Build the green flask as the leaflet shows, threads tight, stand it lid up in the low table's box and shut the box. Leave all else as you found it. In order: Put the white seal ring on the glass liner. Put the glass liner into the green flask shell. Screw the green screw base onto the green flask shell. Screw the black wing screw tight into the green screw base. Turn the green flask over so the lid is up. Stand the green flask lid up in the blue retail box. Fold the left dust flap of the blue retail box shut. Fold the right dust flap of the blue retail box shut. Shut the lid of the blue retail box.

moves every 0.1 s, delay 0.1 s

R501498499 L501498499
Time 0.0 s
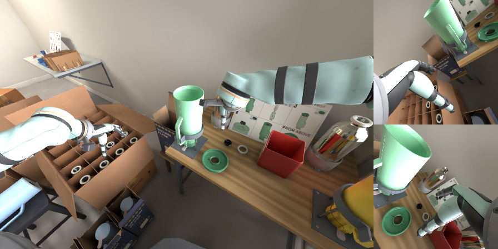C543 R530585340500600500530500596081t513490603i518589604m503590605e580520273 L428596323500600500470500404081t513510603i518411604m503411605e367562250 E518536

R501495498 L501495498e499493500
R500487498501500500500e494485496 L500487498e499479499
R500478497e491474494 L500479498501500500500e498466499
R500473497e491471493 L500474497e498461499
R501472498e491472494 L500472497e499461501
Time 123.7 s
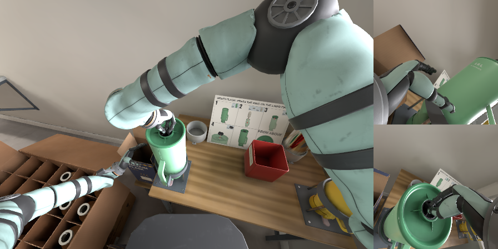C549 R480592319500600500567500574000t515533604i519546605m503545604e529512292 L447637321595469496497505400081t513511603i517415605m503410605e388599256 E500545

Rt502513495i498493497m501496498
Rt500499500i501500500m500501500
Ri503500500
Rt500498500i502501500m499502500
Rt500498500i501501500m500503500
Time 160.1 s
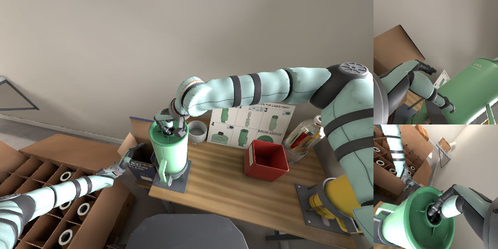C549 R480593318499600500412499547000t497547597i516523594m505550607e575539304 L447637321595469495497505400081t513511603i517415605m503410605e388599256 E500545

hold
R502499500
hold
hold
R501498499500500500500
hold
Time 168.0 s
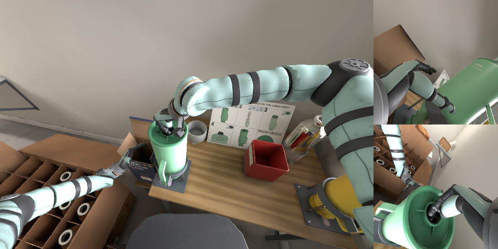C549 R480593318500600500412500548000t499549596i516523594m507548606e574537304 L447637321595469495497505400081t513511603i517415605m503410605e388599256 E500545

hold
hold
hold
hold
R501498499
hold
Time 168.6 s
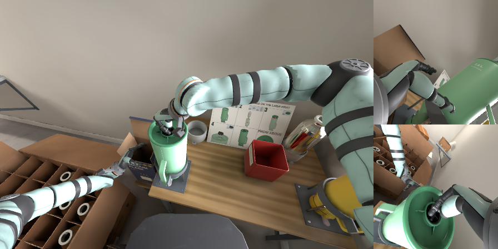C549 R480592317500600500412500547000t499550596i516523594m507547606e574537303 L447637321595469495497505400081t513511603i517415605m503410605e388599256 E500545

hold
Rt516517490m497484492
Rt515514493i500503503m497486493
Rt514499502i501514508m497493496
Rt513484507i502524510m498502498
R502499499t511478508i502525508m498505499
Rt515476509m498507500
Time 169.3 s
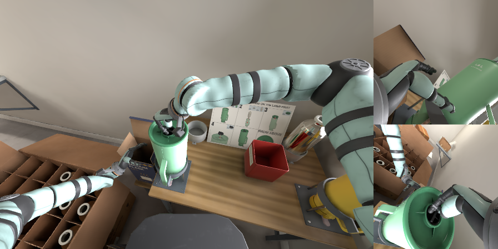C549 R480592317500600500412500547000t497547596i517535601m505546605e574537303 L447637321595469496497505400081t513511603i517415605m503410605e388599256 E500545

Rt517476509i500511503m498507501
Rt520476508i500511503m498506500
Rt523476507i501511503m497506500
Rt526476507i501512503
Rt529477506i501512503m498505501
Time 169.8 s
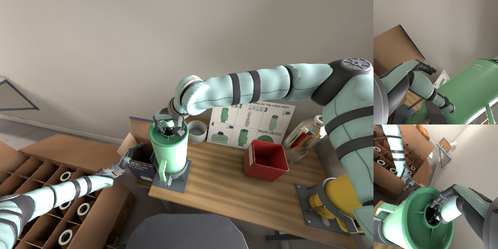C549 R480592317500600500411500546003t497534599i517547604m505551604e574536304 L447637321595469495497505400081t513511603i517415605m503410605e388599256 E500545

R501501500t531477505i501514503m497506501
R502500500t533478505
R502496500500499500500t533479504i501515503
R501491500500496500500t526490504i501509502m498503501
R501490500500486500500t516506501i500499500m499498500
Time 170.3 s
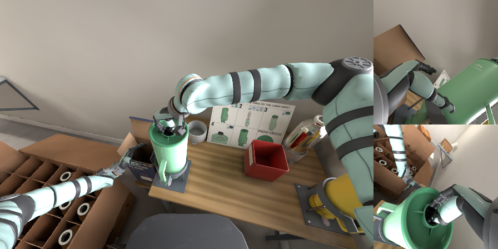C549 R480591317501600500410501543024t505518604i518554605m504556606e574536303 L447637321595469495497505400081t513511603i517415605m503410605e388599256 E500545

R502492499500473500500t499523495i499487497m500493498
R502495499500462500500t495531490i499481494m501491497
R502498499500455500500t499527488i499483493m501491496
R501499499500452501500t497492503i500507502m500502501
R501499499500454501500
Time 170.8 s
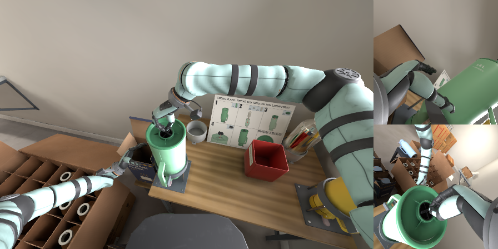C549 R480588317501600500402501480000t515539600i517545603m504546602e570546305 L447637321595469496497505400081t513511603i517415605m503410605e388599256 E500545

R501499498500462500500i501506502
R500499498500474500500
R501498498500486500500
R502499498500495500500
hold
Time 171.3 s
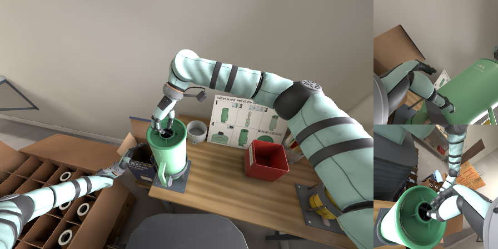C549 R480588317500600500425500434012t513527605i518552605m503552605e562550305 L447637320595469496497505400081t513511603i517415605m503410605e388599256 E500545

hold
hold
hold
R501499499500495499500
R501499499500490499500
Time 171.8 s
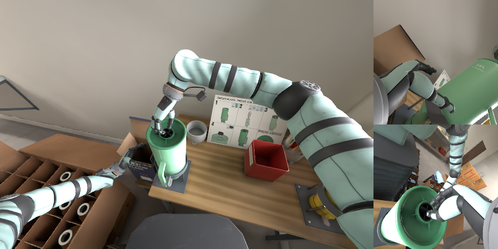C549 R480588317501600500427500431012t513527605i518552605m503552605e561549306 L447637320595469495497505400081t513511603i517415605m503410605e388599256 E500545

R501499499500484500500
R501500499500478500500
R501501498500477500500
R501502498500479500500
R501504498500485500500
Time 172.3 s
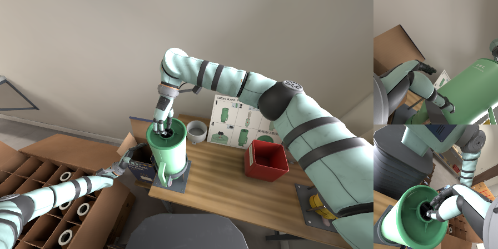C549 R480589317500600500457500410012t513527605i518552605m503552605e551550305 L447637320595469496497505400081t513511603i517415605m503410605e388599256 E500545

R501507499501492500500
R502506499
R502504499
R501502499500500500500
hold
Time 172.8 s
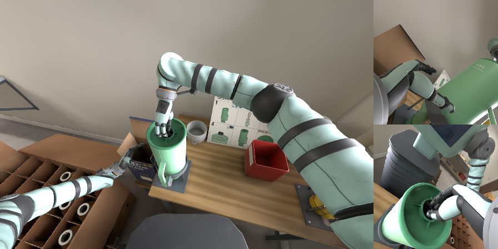C549 R480592317500600500464500407012t513527605i518552605m503552605e549551305 L447637321595469495497505400081t513511603i517415605m503410605e388599256 E500545

Rt500499500
hold
Rt499503500i500497500m500498500
Rt499505500i500494500m500496500
Rm500496500
Rt500506500i500499500m500496501
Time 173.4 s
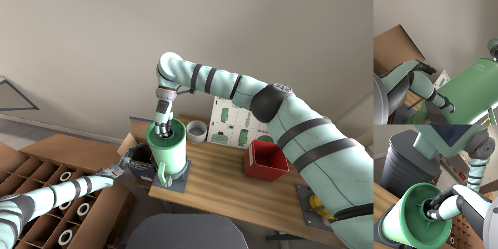C549 R480592317501600500464501407009t513528605i518550606m503549605e549551305 L447637321595469495497505400081t513511603i517415605m503410605e388599256 E500545

R501501498t500507499m500496500
Rt500508499m500495500
Rt501510497i499492498m500497499
Rt503523490i499483493m500493496
Rt505534480i498475488m501489493
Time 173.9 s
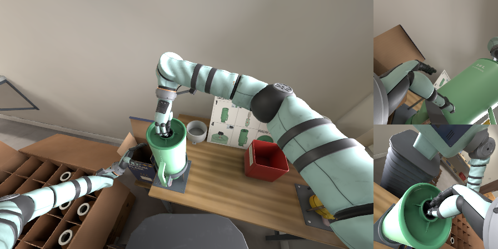C549 R480592317501600500464501407001t513533605i518548606m503545605e549551305 L447637321595469495497505400081t513511603i517415605m503410605e388599256 E500545

Rt505537476i497474485m501488492
Rm501488493
Rt504535477
hold
Ri497474485
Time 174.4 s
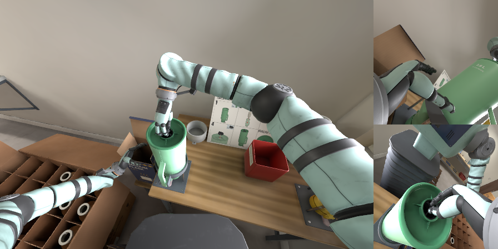C549 R480592317501600500464500407000t513534604i518547605m502544604e549551305 L447637320595469495497505400081t513511603i517415605m503410605e388599256 E500545

hold
R501500499500501500500
R501500499500507500500
R501500498500515500500
R502500498500527500500
R502500499500536500500
R501500499500538500500i498477487
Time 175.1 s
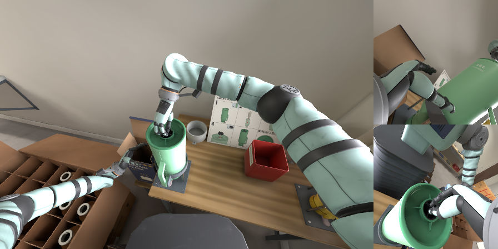C549 R480592317501600500444501417000t511534604i518545605m502546605e555552305 L447637321595469495497505400081t513511603i517415605m503410605e388599256 E500545

R500500499501537501500m503484492e531496498
R500500500501533501500i498481489m503483491
R501500500500529500500
R501500500499526500500t513537477i499484490m501480489
R501500500500525500500
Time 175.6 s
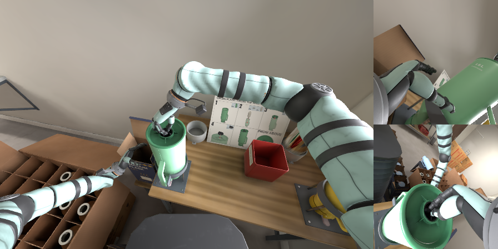C549 R480593317501600500406501467000t505534603i517540603m504550606e570550305 L447637321595469495497505400081t513511603i517415605m503410605e388599256 E500545

R501500499500525500500t516537477i499487492m500478488
R501500499500525500500i499489494
R502501500500525500500t519537477i499493496m499477487
R502501500501525500500t521537477i500497499m499477487
R501501501501525499500t517535479i499493495m499480490
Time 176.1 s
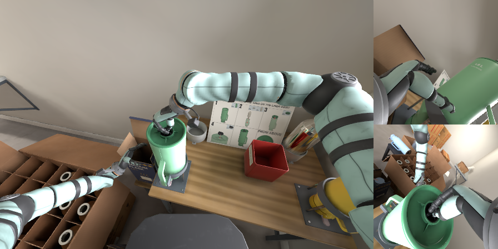C549 R480592317500600500401500512000t501535602i516531598m506552607e575543304 L447637321595469495497505400081t513511603i517415605m503410605e388599256 E500545

R501502501500523499500t515527483
R501502501500517499500
R502501500500512499500
Ri500500501
hold
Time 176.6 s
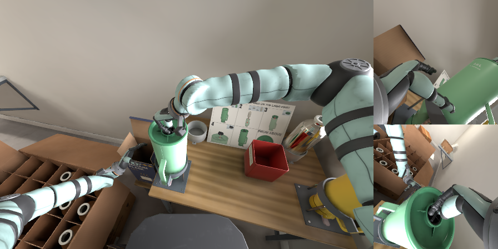C549 R480592318500600500411500546000t495545597i516524594m503550606e574536304 L447637321595469495497505400081t513511603i517415605m503410605e388599256 E500545

hold
R502499499500500500500
hold
hold
R501499500
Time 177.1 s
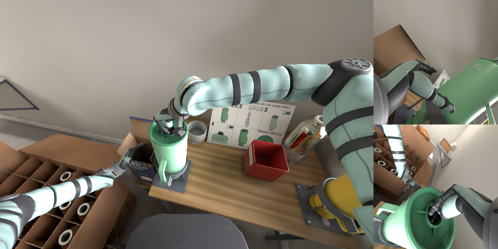C549 R479592317499600499411500546000t495545597i516525595m503550606e574537303 L447637321595469496497505400081t513511603i517415605m503410605e388599256 E500545

R501499499500500500500
hold
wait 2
R501499499500500500500
hold
hold
